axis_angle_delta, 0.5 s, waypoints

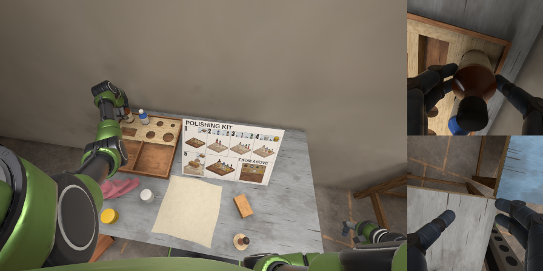R 190 -481 162, -13 -13 -98, -95 -26 16, 53, tips 0 -36 146, 12 34 146, -12 34 146. L 665 532 92, -3 0 -100, 99 16 -3, 44, tips 0 31 145, 12 -30 146, -12 -30 146. Base. Camera 102 12 887, 52 8 -85, 16 -99 0

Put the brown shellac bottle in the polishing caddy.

right position: 0.0 0.0 0.0; rotation: 0.95 -0.30 0.00 0.1; gripper: 5.3; thumb: 0.0 0.0 0.0; index: 0.0 0.0 0.0; middle: 0.0 0.0 0.0
left position: 0.0 0.0 -0.6; gripper: 2.9; thumb: 0.0 -1.5 -0.4; index: 0.0 1.3 -0.3; middle: 0.0 1.2 -0.3
base: 0.0 0.0 0.0
